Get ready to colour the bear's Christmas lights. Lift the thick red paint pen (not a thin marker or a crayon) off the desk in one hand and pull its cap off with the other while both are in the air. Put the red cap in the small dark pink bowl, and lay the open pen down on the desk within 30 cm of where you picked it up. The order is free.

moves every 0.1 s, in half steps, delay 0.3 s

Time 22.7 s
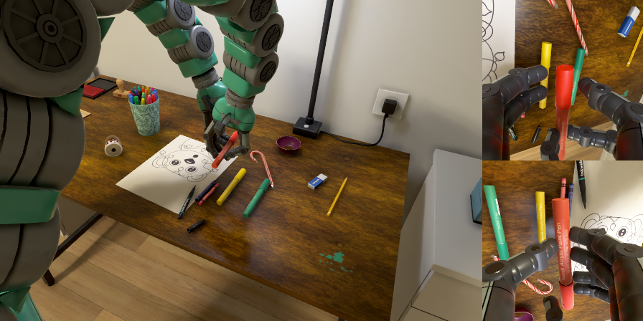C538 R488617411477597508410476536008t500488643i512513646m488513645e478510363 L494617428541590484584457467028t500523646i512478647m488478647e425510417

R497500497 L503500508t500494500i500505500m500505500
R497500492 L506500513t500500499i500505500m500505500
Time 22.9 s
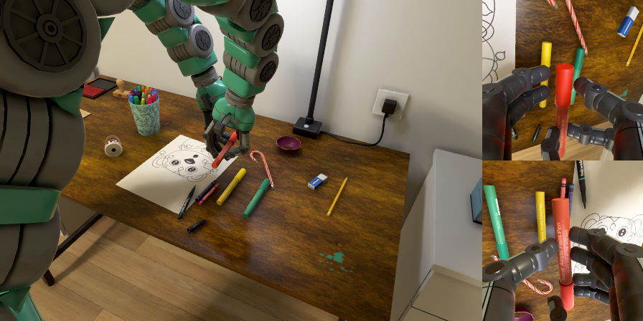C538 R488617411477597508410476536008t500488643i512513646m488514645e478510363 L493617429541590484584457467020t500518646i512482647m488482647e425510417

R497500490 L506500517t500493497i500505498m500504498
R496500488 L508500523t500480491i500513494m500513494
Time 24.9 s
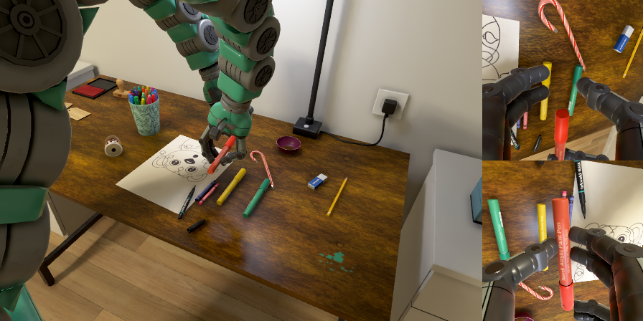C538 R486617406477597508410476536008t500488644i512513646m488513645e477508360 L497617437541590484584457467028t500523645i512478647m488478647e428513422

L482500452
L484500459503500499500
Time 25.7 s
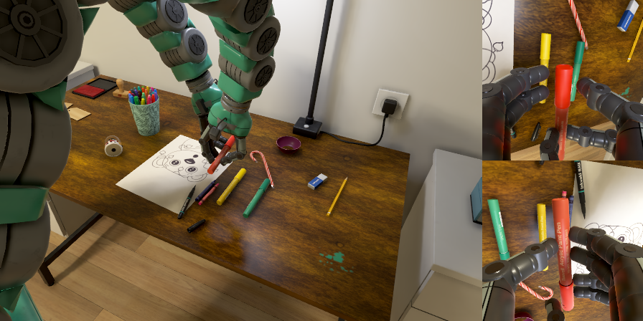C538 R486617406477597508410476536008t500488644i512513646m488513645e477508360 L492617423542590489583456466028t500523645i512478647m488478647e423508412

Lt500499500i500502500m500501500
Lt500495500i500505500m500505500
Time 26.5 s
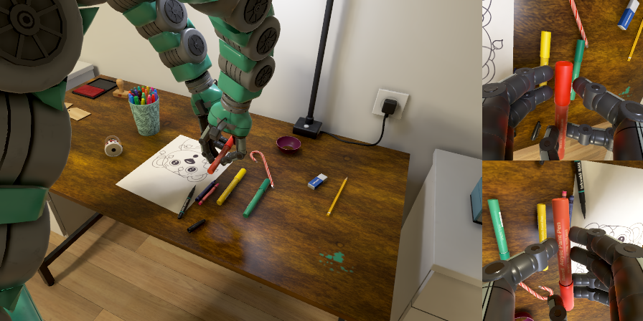C538 R486617406477597508410476536008t500488644i512513646m488513645e477508360 L492617423542590488583457466017t500518645i512484647m488483647e423508412

Lt500479490i500516493m500515493
Lt500469482i500523488m500523488
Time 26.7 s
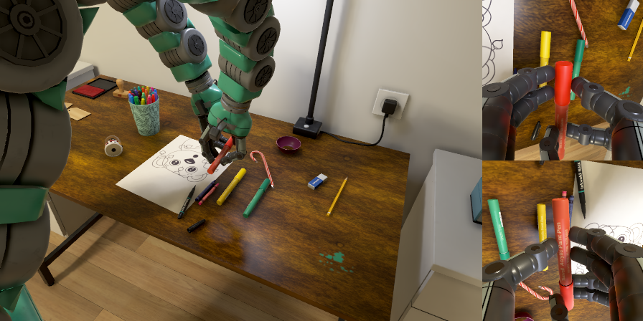C538 R486617406477597508410476536008t500488644i512513646m488513645e477508360 L492617423542590488583457466014t500517646i512486648m488485647e423508412

Lt500468481i500524487m500524488
Lt500468481i500525487m500524488
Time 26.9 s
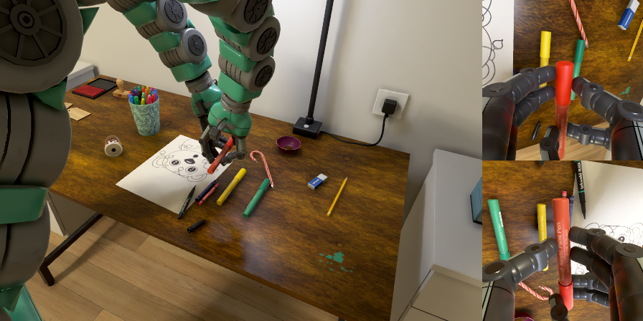C538 R486617406477597508410476536008t500488644i512513646m488513645e477508360 L491617423542590488583457466012t500516645i512487647m488487647e423508412

hold
hold
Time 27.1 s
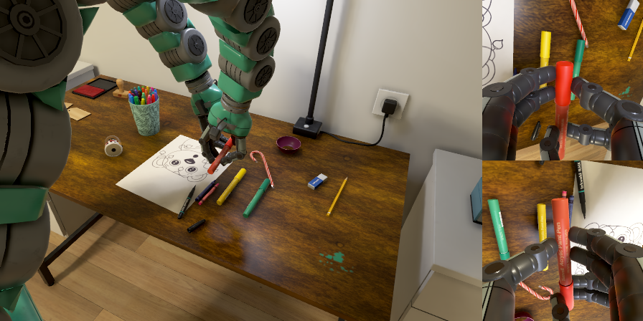C538 R486617406477597508410476536008t500488644i512513646m488513645e477508360 L492617423542590488583457466011t500515645i512487647m488487646e423508412

R499500497 L501500503
L502500507
R498500495 L504498512
R497502490 L506498517
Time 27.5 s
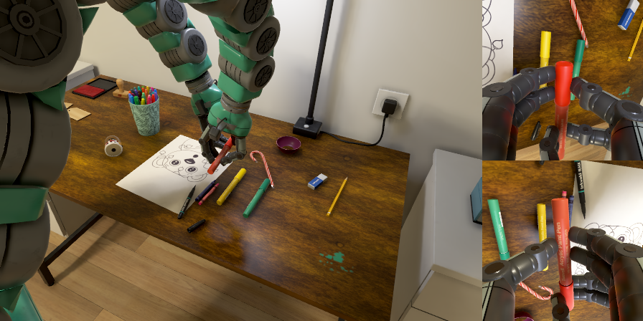C538 R486617406477597508410476536008t500488644i512513646m488513645e477508360 L492617423542590488584457466011t500515645i512487647m488487646e424508412

R495502485 L510498525
R494500487 L510498525
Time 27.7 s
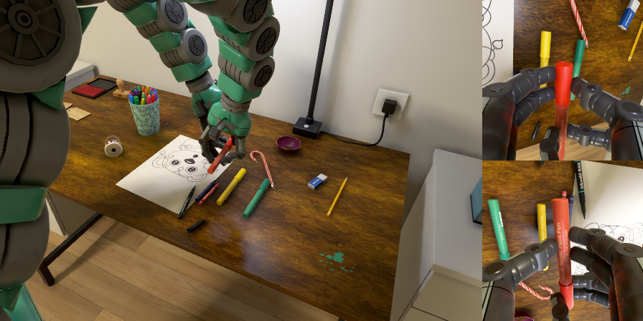C538 R486617406477597508410476536008t500488644i512513645m488513645e476507360 L492617423542590488584457466011t500515645i512487647m488487646e424508413

R495500485 L511496528
R495502485 L511496526
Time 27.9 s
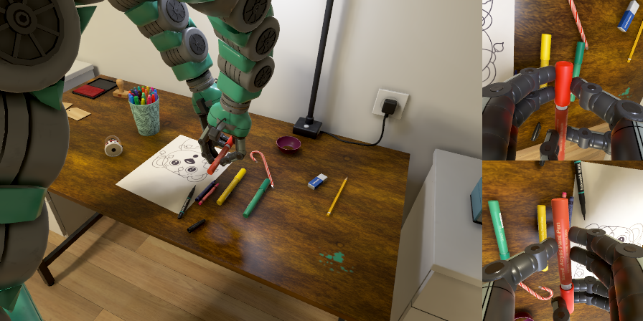C538 R486617405477597508410476535008t500488644i512513645m488513645e476507359 L492617425542590488584457466011t500515645i512487647m488487646e424509414

R496502488 L507500520
R497500492 L505502515
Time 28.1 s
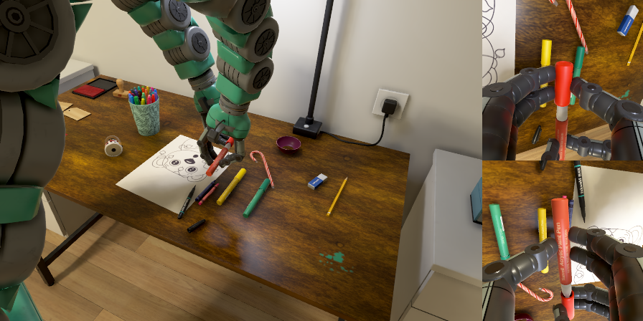C538 R485617403477597508410476536008t500488644i512513645m488513645e476506358 L493617428542590488584457466011t500515645i512487647m488487646e425509415

hold
L501500503
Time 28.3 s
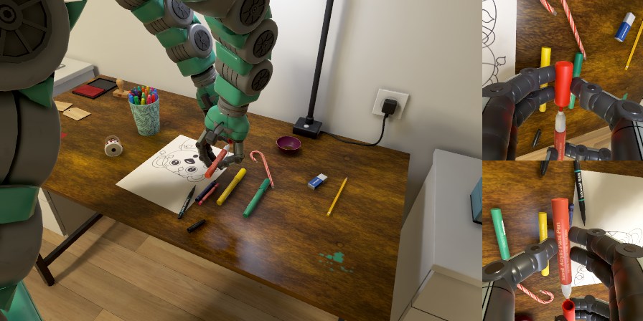C538 R485617402477597508410476536008t500488644i512513645m488513645e476506357 L495616431542590488583457466011t500515645i512487647m488487646e426510416

hold
hold
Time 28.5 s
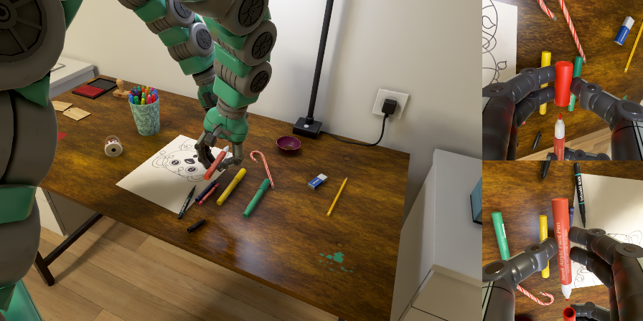C538 R484617401477597508410476536008t500488644i512513645m488513645e475506357 L495616432542590488584457466011t500515645i512487647m488487646e426510417

R506502500499500497500 L510500506504504501500
R511504500498500495500 L523502513510508502500
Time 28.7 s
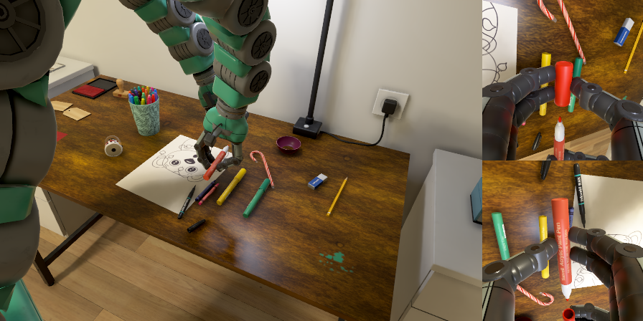C538 R484617401477597508410476536008t500488644i512513645m488513645e475506357 L495616432542590488583457466011t500515645i512487647m488487646e426510417

R515508499497500492500 L536502523514512503500
R516510498497500490500 L545502528518516503500
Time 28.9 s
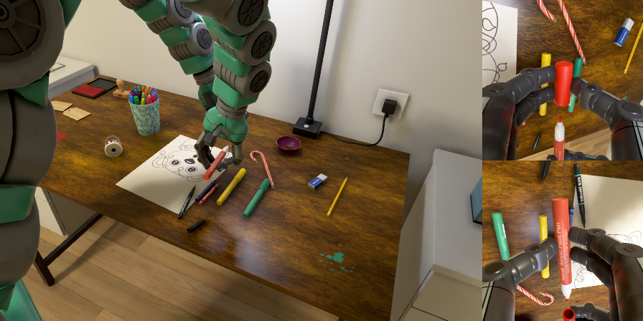C538 R485618401478597507409477536008t500488644i512513645m488513645e475506357 L496617433541590489583458464010t500515645i512487647m488487646e427510417

R518514498498500489500 L554502532522520504500
R518514498496500488500 L559502536525524503500
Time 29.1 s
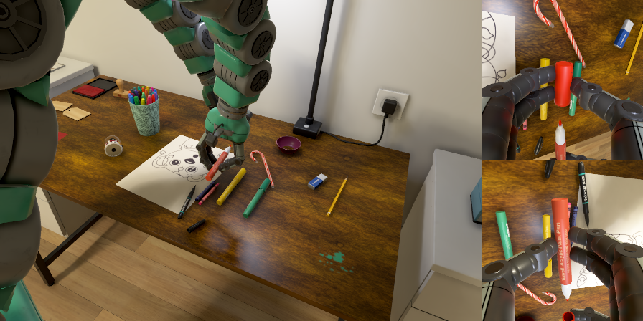C538 R486618401480598507409479536008t500488644i512513645m488513645e474507358 L499617435540591491582460460010t500515645i512487647m488487646e431511416

R520516499494500487500 L559506536526524504500
R520518499495500485500 L555508534526524504500
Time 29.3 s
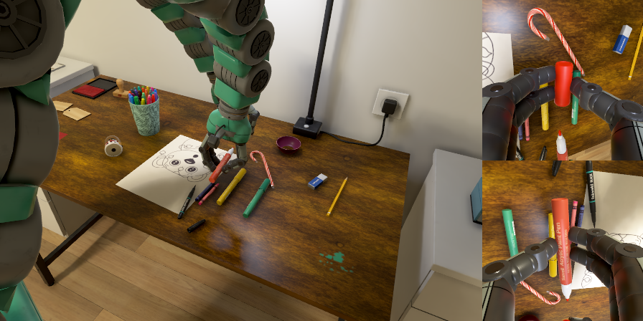C538 R488619401484599506408483536008t500488644i512513645m488513645e473507359 L504617438538592495580464451010t500515645i512487647m488487646e436513415

R519522496496500488500 L552506531526524504500
R518524498497500490500 L545510528526524504500
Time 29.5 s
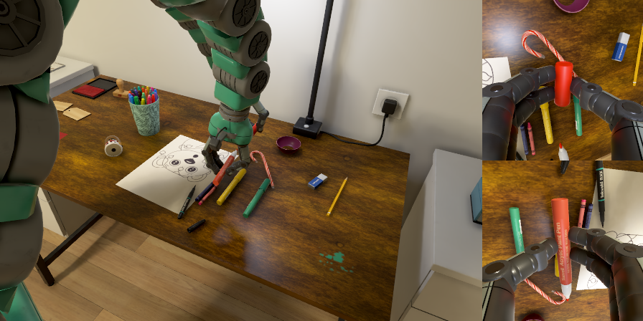C538 R490621401489599504408488536008t500488644i512513645m488513645e471508360 L510618442536593500575471441010t500515645i512487647m488487646e442516414

R518524498498500493500 L542512525525522503500
R515526499498500493500 L541514522523520502500
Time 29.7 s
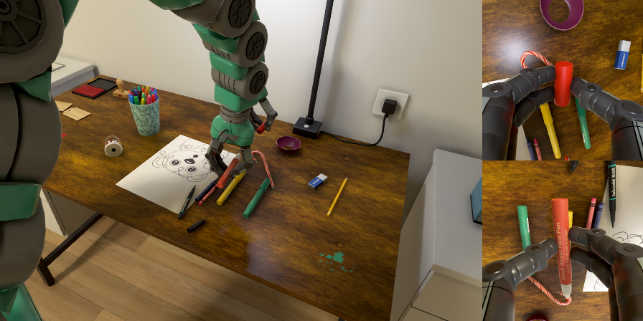C538 R492623400493600502407493536008t500488644i512513645m488513645e470510362 L516618445534594505570478433010t500515645i512487647m488487646e447518413

R513526499 L546520526519518501500
R511524498500500496500 L548528531516514502500
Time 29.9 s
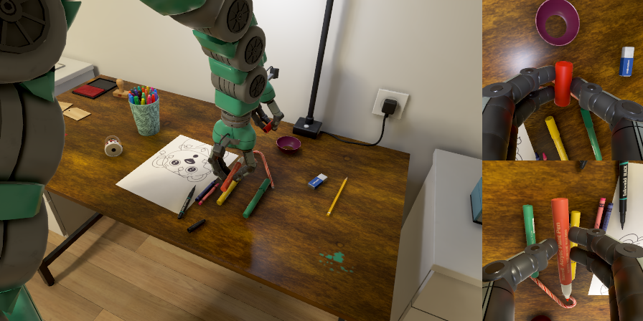C538 R494626400496600501407495536008t500488644i512513645m488513645e470512363 L520620448533594510565485425010t500515645i512487647m488487646e452521412

R509520499 L542534529513510501500
R506518500499500497500 L536532523513510501500
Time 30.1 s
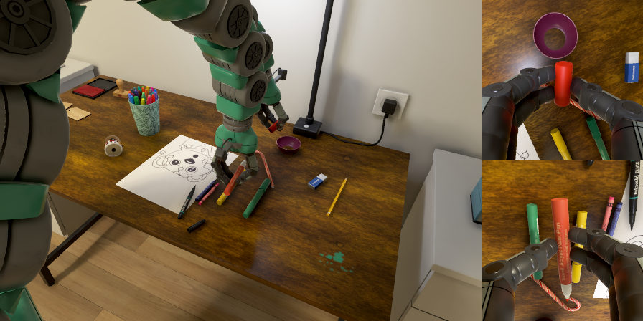C538 R496629400498600501407497536008t500488644i512513645m488513645e470514364 L526622452533593515559492419010t500515645i512487647m488487646e455525412

R504516500499500497500 L524532516510508502500
R504512500 L517526511508506501500
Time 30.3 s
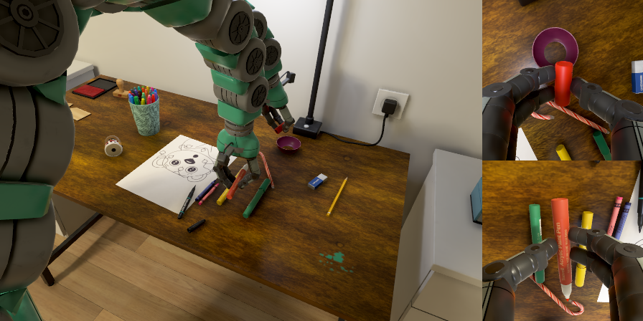C538 R497631400498600501407498536008t500488644i512513645m488513645e471515365 L530624454533593517557495418010t500515645i512487647m488487646e459530413

R502508501 L510512506505504498500
L503506503
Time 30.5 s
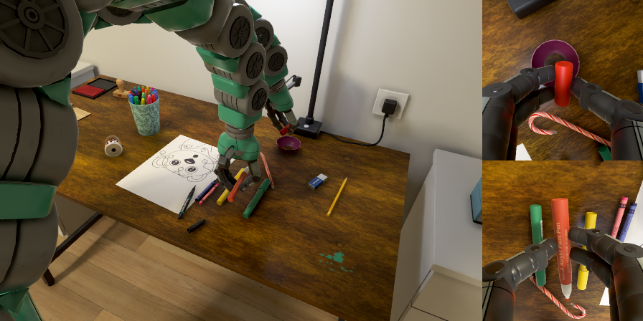C538 R497633400499600500407500536008t500488644i512513645m488513645e471517366 L533628456532593520553499415010t500515645i512487647m488487646e461535414

hold
hold
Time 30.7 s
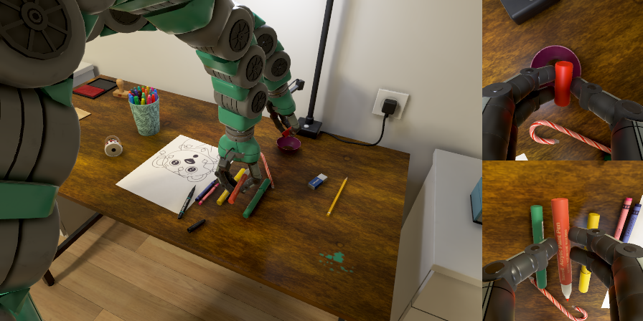C538 R498634400500600500407500537008t500488644i512513645m488513645e471517366 L534630457533592520552500415010t500515645i512487647m488487646e462536414

R500512500 L503514503
R500526500 L505528508
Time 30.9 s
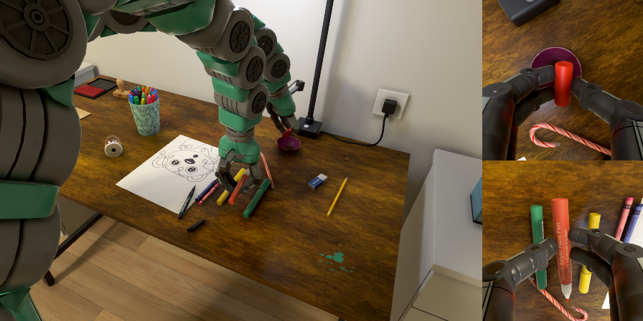C538 R498634400500600500407500536008t500488644i512513645m488513645e471517366 L534630457533592520552500415010t500515645i512487647m488487646e462536414

R500536500 L506536511t500469482i500526486
R500536500 L509536510
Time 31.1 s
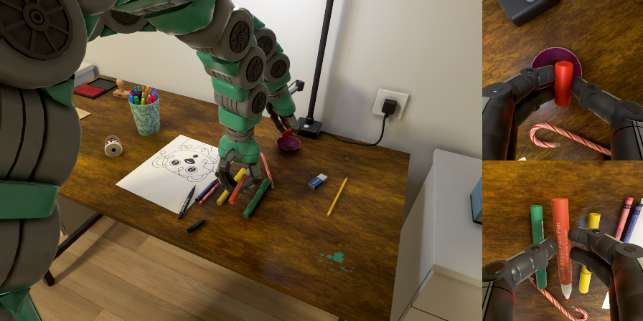C538 R498635400500600500407500536008t500488644i512513645m488513645e471518367 L534632457533592520552500415010t500515645i512487647m488487646e462537414

R499532497 L508532507
R499526497 L508528507
